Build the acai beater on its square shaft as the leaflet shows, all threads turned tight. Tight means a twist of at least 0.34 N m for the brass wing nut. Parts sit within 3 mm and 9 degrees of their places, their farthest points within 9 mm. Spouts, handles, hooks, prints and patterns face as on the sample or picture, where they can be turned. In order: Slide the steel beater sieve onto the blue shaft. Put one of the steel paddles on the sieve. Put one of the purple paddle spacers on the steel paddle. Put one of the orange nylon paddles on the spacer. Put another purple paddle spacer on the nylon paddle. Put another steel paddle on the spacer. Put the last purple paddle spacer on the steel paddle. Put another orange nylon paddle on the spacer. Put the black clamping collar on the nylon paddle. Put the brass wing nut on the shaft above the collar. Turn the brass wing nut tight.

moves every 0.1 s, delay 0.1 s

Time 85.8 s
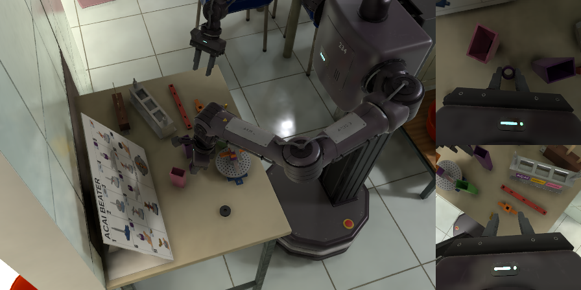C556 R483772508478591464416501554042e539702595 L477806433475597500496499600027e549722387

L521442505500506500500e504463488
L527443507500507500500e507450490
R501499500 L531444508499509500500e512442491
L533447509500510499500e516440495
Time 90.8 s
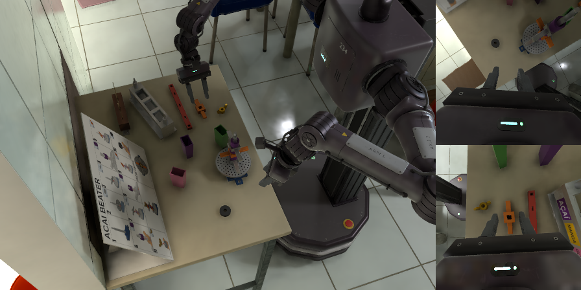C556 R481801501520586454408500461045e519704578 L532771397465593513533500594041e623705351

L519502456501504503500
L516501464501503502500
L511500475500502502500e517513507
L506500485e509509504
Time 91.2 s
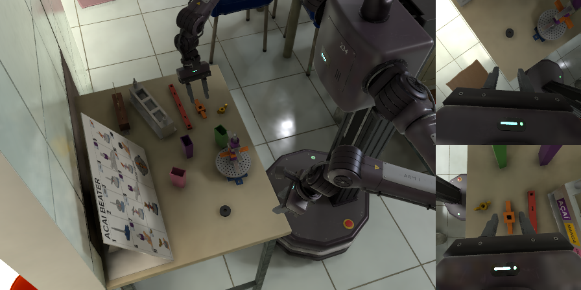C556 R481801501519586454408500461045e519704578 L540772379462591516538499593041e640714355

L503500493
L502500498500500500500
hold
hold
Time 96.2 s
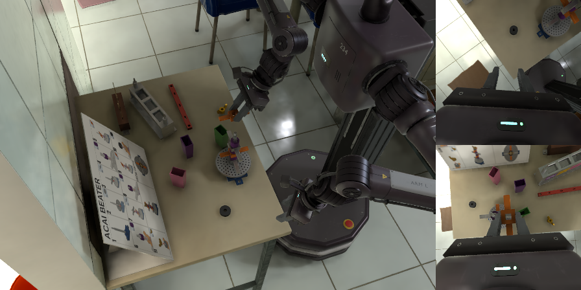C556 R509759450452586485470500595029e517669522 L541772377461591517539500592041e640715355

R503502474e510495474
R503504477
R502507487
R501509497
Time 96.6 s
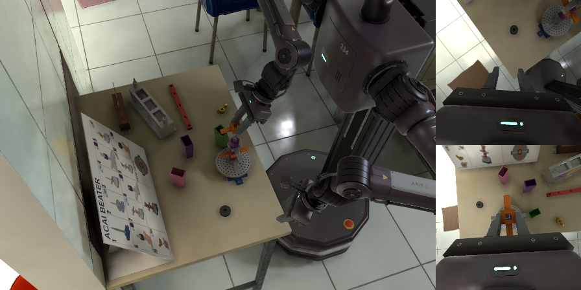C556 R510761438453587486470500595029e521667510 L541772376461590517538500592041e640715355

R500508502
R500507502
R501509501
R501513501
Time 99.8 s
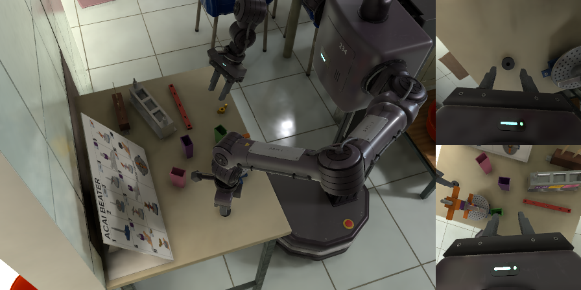C556 R495765478466589471435500576042e520676565 L503803397500600501523499597052e564701369

R483511549501486499500e526545552
R483511548501487499500e528540541
R486509541502488499500
R489507533502490500500
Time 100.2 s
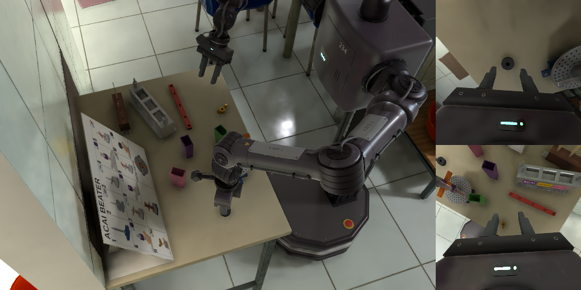C556 R487770499474590465421501561042e532694589 L503802397500600500523500597052e564701369

R492505523501493500500
R495503515501496500500
R498501507501498500500
hold
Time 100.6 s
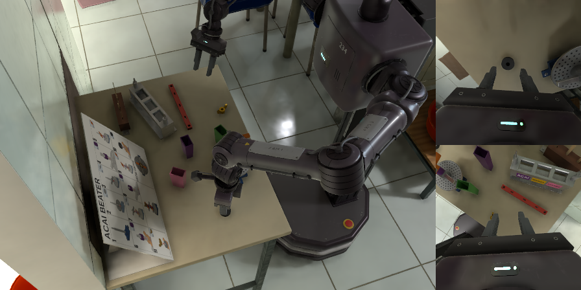C556 R483772509478591464416500554042e539700595 L503803397500600501523500597052e564701369

hold
R502499499
hold
hold
L501499499
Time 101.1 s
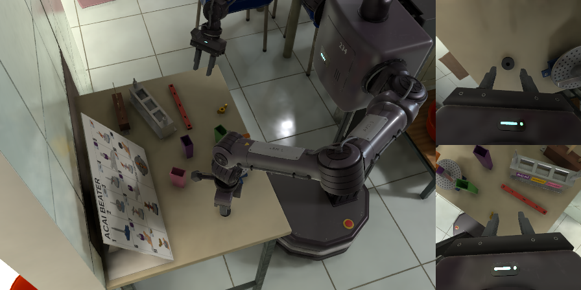C556 R483772509478591465415500553042e539700595 L503803397500600501523500597052e564701369

R501499499 L501499498
hold
hold
hold
L502509500500499500500
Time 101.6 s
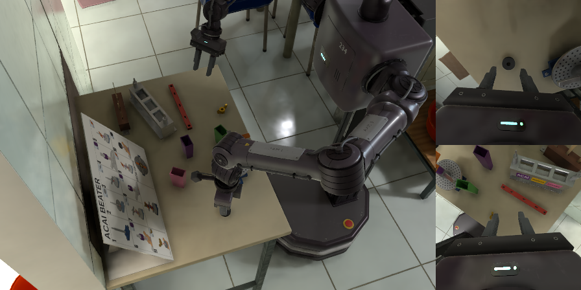C556 R483772508478591465415500553042e539700595 L503802397500600501523499597052e564701368

L502518501
L501523500
L500522500
L501517500
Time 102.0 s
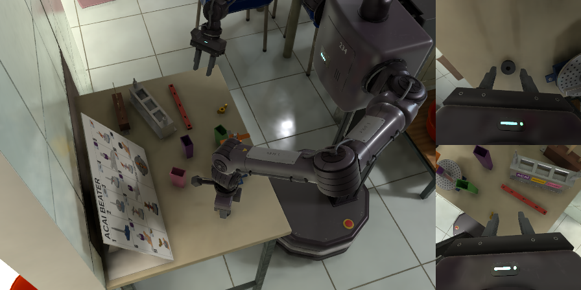C556 R483772508478591465415500553042e539700595 L503810397500600500522499598052e562704369

L502511500499500500460
L502505499499500500460
L501502500500500500460
L501500500
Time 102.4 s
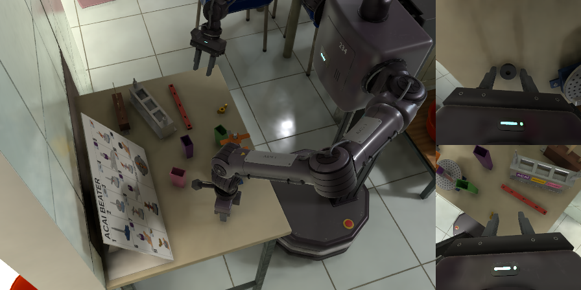C556 R483772508478591465415500553042e539700595 L503815397500600500522500598046e561707370

L501499500500500501461
hold
L501497499
L501487500
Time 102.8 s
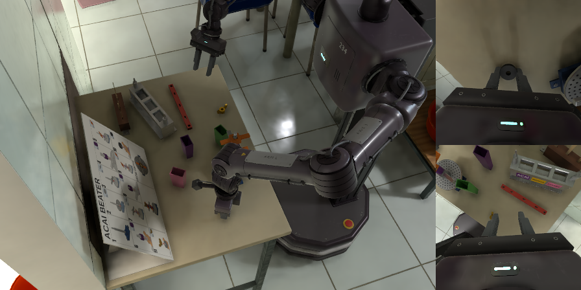C556 R483772508478591465415500553042e539700595 L503815397500600500522500598034e561707370

L502475501e502486499
L503461504e504477499
R502499500 L503451507
L505446514500500499500
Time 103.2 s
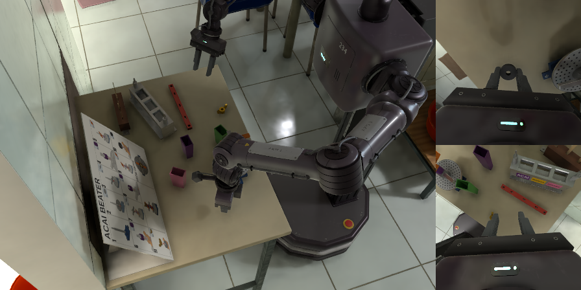C556 R483772508478591465415500553042e539700595 L503802398499600500522500598034e563701369

L506445522
L508448529e500467511
L509452535e498459518
L511456540e497462521
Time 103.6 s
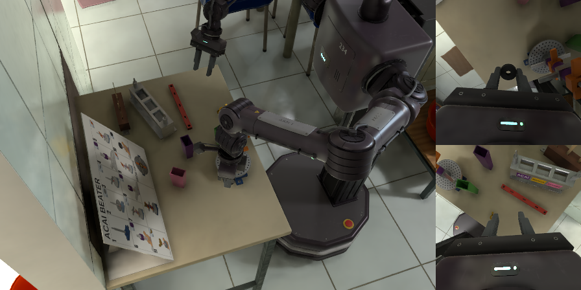C556 R483772508478591465415500553042e539700595 L505779409500600500522500598034e566689370

L512462543e497467523
L511470540e495477521
L510477535e496482519
L508485526e497484517
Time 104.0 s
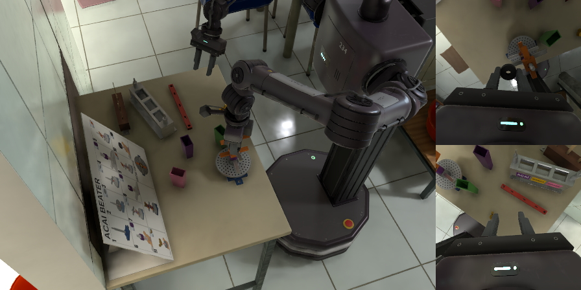C556 R484772509478591464416500553042e539700595 L510763427500600499522501598034e565674379

L505492516e498489512
L503496507
hold
hold
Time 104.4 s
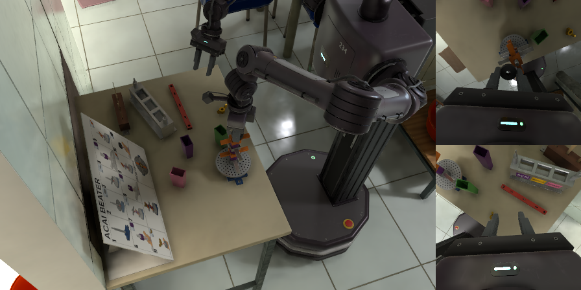C556 R483772508478591465415500553042e539700595 L511760433500600500522500598034e564669384

hold
L499500509
L497502517501500500500
L498506514
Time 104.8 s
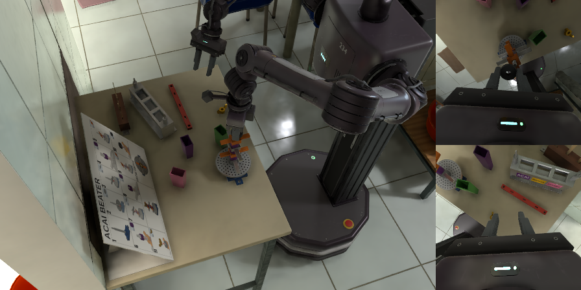C556 R484772508478591465415500553042e539700595 L510761437500600500522500598034e562670387

L499510506
L501510501500500501500
L502507499
L502505499
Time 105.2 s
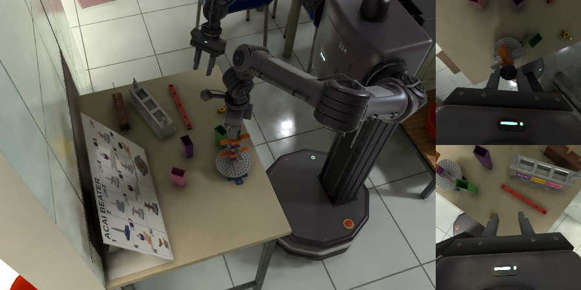C556 R483772508478591465416500553042e539700595 L510764439500600500522500598034e560671387

L501505499
hold
L501501500
hold
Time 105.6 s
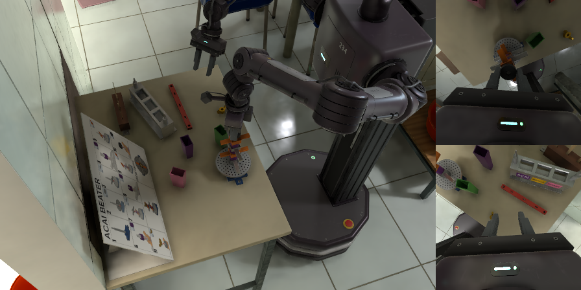C556 R483772509478591465415500553042e539700595 L510766439500600500522500598034e560672387

hold
L501502499
L501506499
L502509499
L502509499
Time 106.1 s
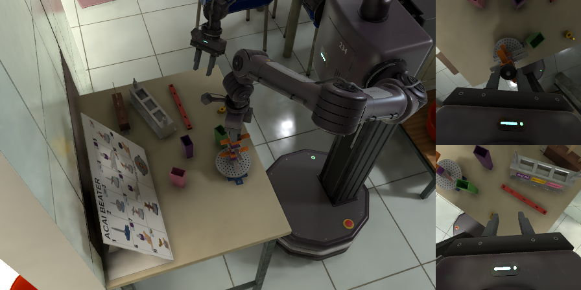C556 R483772508478591465415500553042e539700595 L510768439500600500522500598034e559673387

L501507499
L501504500
hold
hold
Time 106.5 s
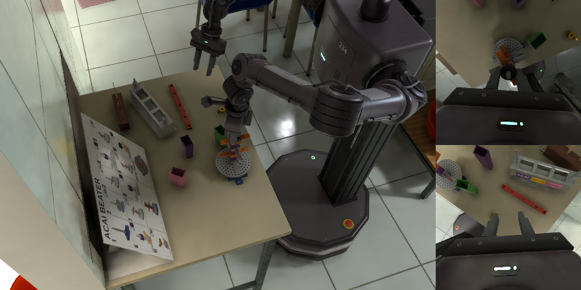C556 R483772508478591465415500553042e539700595 L510771439500600500522500598034e558675387

R506508497503502498500 L501499499500500500515
R512517494506503496495
R517526491509505494500 L501499499
R521533489512507492500
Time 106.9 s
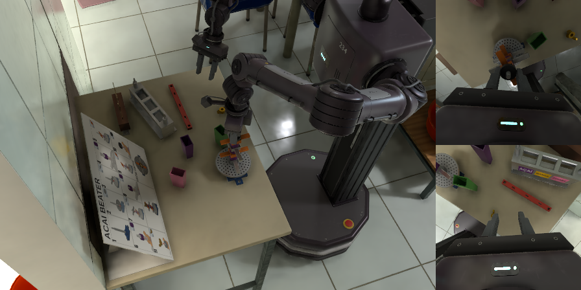C556 R487778507481594471417501556042e535698592 L510771439500600500522500598034e558675387

R524538488513508490500
R525539488513508490500 L503498499
R523534490512507491500 L509492497
R520527491509506492500 L515487493501500501500
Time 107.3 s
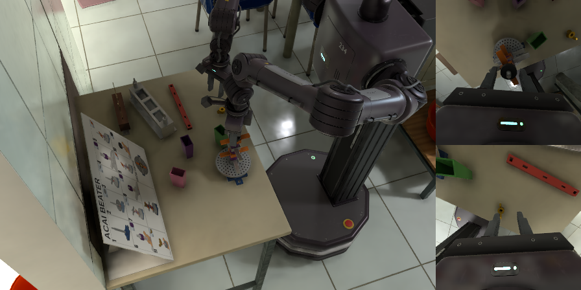C556 R496795502493599491425500566037e519695576 L510770438500600500522500598049e558674387

R515519493506504494500 L518487483501501503500
R510511496504502497500 L519490471501502504500
R505504498502501499500 L521495459501502506500e539500464
L523499450502503507500e550506458
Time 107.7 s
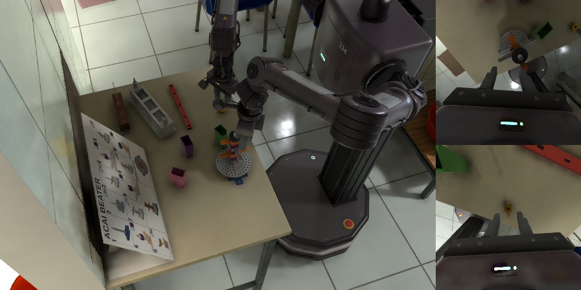C556 R502802500500600500428500570037e512697564 L518766429495600502524500597049e567673378

R501499499 L524501446502503508500e557515457
L523503446502503508500e560523461
L523504446502503508500e565531466
L523505446502503508500e568540473
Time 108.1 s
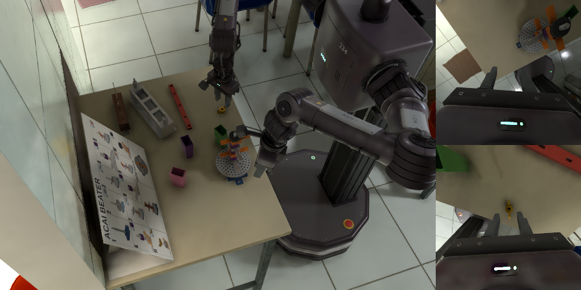C556 R502802499500600500428500570037e512697563 L529767402481598506529500596049e601682356

L522505447503504508500
L522506448503504508500
L522507448503503508500
L521507448502503508500e551550509
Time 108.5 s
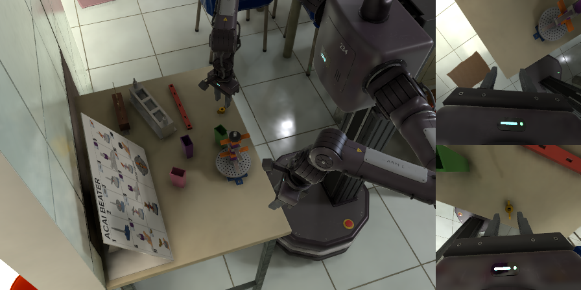C556 R502802499500600500428500570037e512697563 L537769382471595512534499594049e624701351

L519506453502503507500e538529512
L517505460501502505500e530513512
L511503472501501504500e516505507
L507500483e509499504
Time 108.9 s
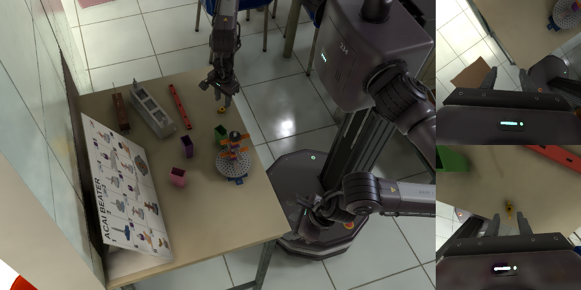C556 R502802499500600500428500570037e511697563 L545772363462591516538499593049e643717356

L504500493500500501500e503497501
L501499499
hold
hold
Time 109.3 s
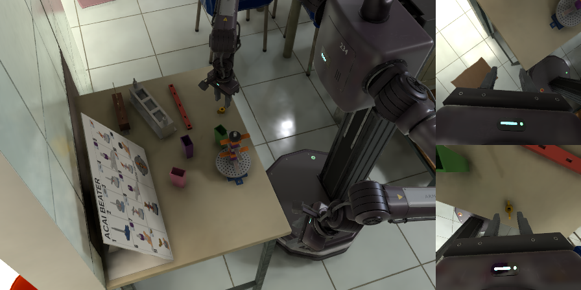C556 R502802499500600500428500570037e511697563 L546772360461590517538499592049e646717358

hold
hold
R500500502 L500499502
R500500503 L500499503
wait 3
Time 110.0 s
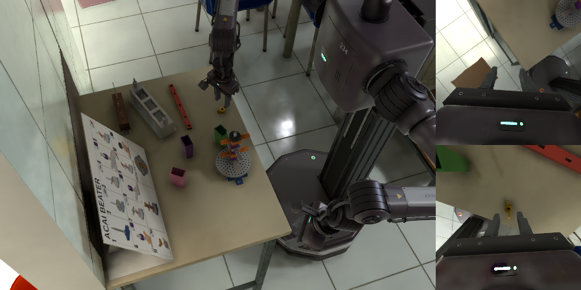C556 R502802500500600500428500570037e512697564 L546772360461590517538499592049e646717358

R500509501
R499518501499501500500
R500523501e497519499
R500522501
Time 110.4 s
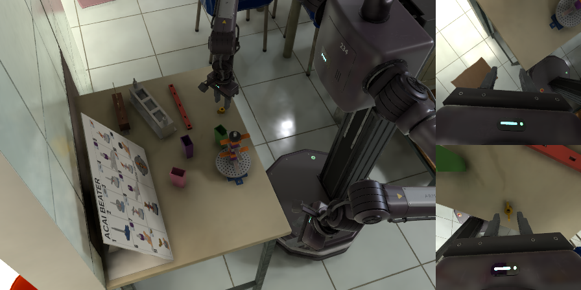C556 R501806500500600500429500570037e511699563 L546772360461590517538499592049e646717358

R501518502
R501512501500500500463
hold
R501501501
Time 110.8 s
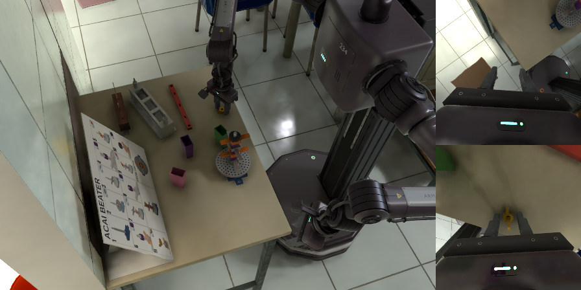C556 R501814500501600500429500570037e510705562 L546772360461590517538499592049e646717358

hold
hold
hold
R500498501
R500487500
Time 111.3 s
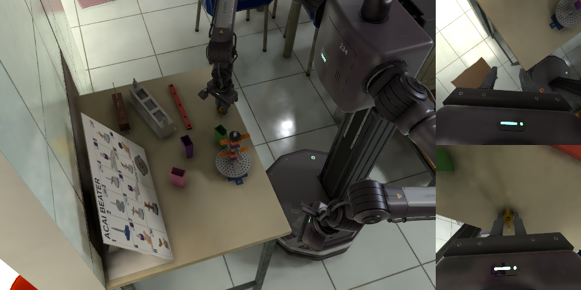C556 R501815500501600500429500570020e510705562 L546772360461590517538499592049e646717358

R501474498500501500500
R503463489500505500500
R506456478500509500500
R507455468500512500500
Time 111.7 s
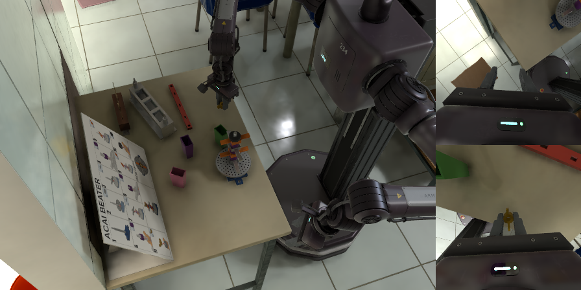C556 R502802496500600500433501574020e511701563 L546772360461590517538499592049e646717358

R509457462500514500500e493475468
R509460458500516500500e495468461
R509462457500517500500e499466457
R510464456500518499500e502472458
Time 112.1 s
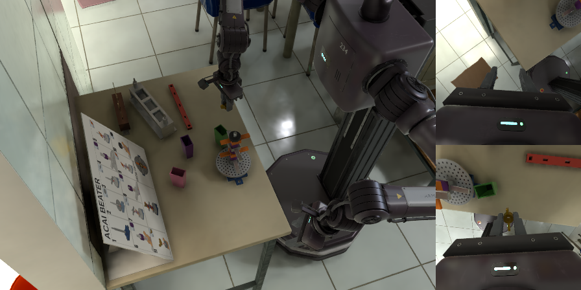C556 R505784479500600500451500587020e508690550 L546772360461591517538499592049e646716358

R510466455500518500500e506471457
R510468455500518500500e508476457
R510469455500518500500e512476456
R510473460500516500500e512482462
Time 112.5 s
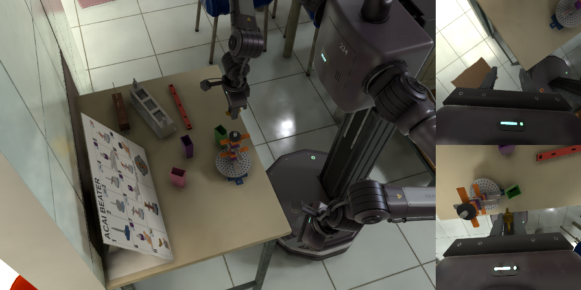C556 R510769458500600500477500597020e511678532 L546772360461590517538499592049e646717358

R508478466499513500500e510490469
R506485476499510500500e509492477
R503490486499506500500e510490484
R502495495499503500500e506493491
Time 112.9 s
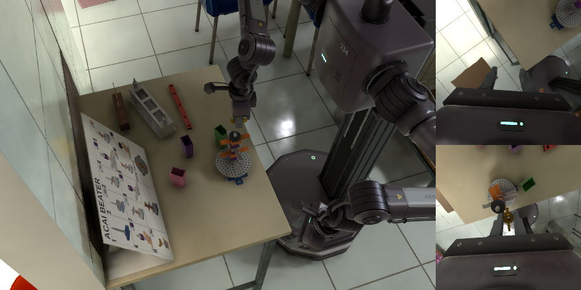C556 R513761444500600500494500600020e516671518 L546772360461590517538499592049e645717358

R501498500
hold
hold
R496501493
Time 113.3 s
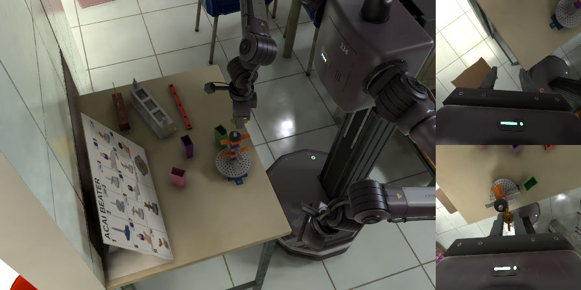C556 R513760443501600500496500600020e517669516 L546772360461590517538499592049e645717358

R492503486501500501500
R494507489
R498510496
R500509501
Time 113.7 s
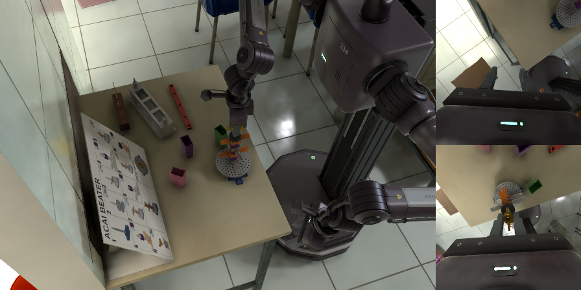C556 R510763438500600501496499600020e518671511 L546773360461590517538499592049e646717358

R501507503
R501507502
R501507501
R501504501
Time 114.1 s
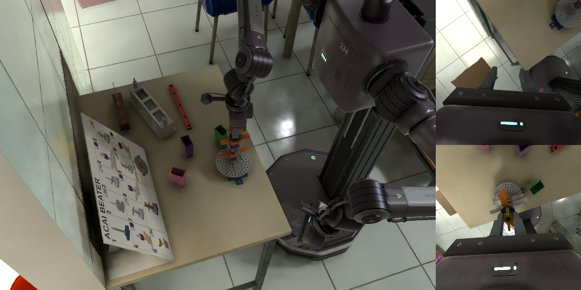C556 R510767439500600500496500600021e517673510 L546772360461590517538499592049e646717358

hold
hold
R501500502500500500540
R501499502500500500540
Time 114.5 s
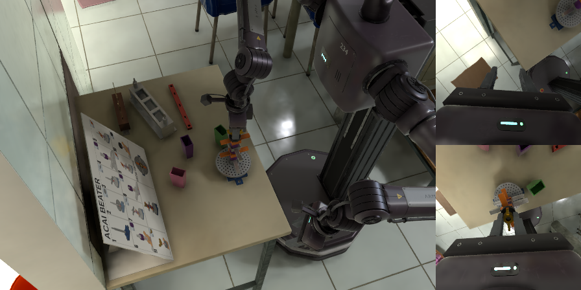C556 R510767439500600500496500600020e517673511 L546772360461590517538499592049e646717358

R501499502501500500540
R501499502500500500540
R501499502500500500540
R498498502500499500529
